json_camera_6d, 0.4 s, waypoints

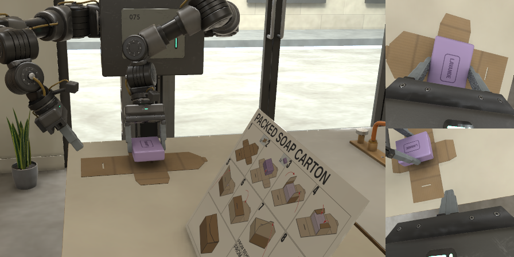R -291 41 1244, 51 77 39, 22 32 -92, 0. L -131 54 1394, 8 99 -11, -97 5 -22, 84. Base. Camera 550, 2 -95 -32
{"right": {"position": [-0.291, 0.041, 1.244], "rotation": [0.829, -0.559, 0.005, 0.220, 0.318, -0.922], "gripper": 0.000}, "left": {"position": [-0.131, 0.054, 1.394], "rotation": [0.214, -0.128, -0.968, -0.974, 0.052, -0.222], "gripper": 0.084}, "base": [0.000, 0.000, 0.000]}

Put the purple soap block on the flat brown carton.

{"right": {"position": [-0.290, 0.041, 1.244], "rotation": [0.829, -0.558, 0.006, 0.220, 0.318, -0.922], "gripper": 0.000}, "left": {"position": [-0.130, 0.065, 1.398], "rotation": [0.206, -0.127, -0.970, -0.976, 0.049, -0.214], "gripper": 0.066}, "base": [0.000, 0.000, 0.000]}
